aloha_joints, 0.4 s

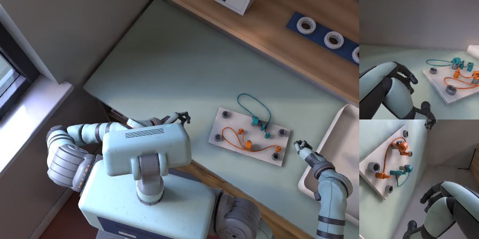R joints -30 57 42 128 110 -57 -65, 371 -439 151, 66 -22 -71, 39 92 7, 25, tips 13 14 91, 14 65 92, 6 37 62. L joints 28 37 -51 137 31 -66 110, 344 -28 77, -9 -78 -62, -99 11 0, 25, tips 13 -13 90, 13 -65 91, 6 -36 62. Torso joints 199. Base. Camera -49 -103 1342, 32 8 -95, 27 -96 1
[0.482, 0.650, -0.892, 2.398, 0.546, -1.153, 1.928, 0.32, 0.013, -0.013, 0.090, 0.013, -0.065, 0.091, 0.006, -0.036, 0.062, -0.523, 0.999, 0.739, 2.238, 1.919, -0.995, -1.141, 0.30, 0.013, 0.014, 0.091, 0.014, 0.065, 0.092, 0.006, 0.037, 0.062, 0.199, 0.000, 0.000, 0.000]

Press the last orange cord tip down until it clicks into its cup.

[0.482, 0.650, -0.892, 2.399, 0.546, -1.154, 1.928, 0.31, 0.013, -0.013, 0.090, 0.014, -0.066, 0.092, 0.006, -0.036, 0.062, -0.532, 1.023, 0.797, 2.203, 1.992, -1.027, -1.155, 0.31, 0.013, 0.013, 0.091, 0.014, 0.065, 0.092, 0.006, 0.037, 0.062, 0.199, 0.000, 0.000, 0.000]
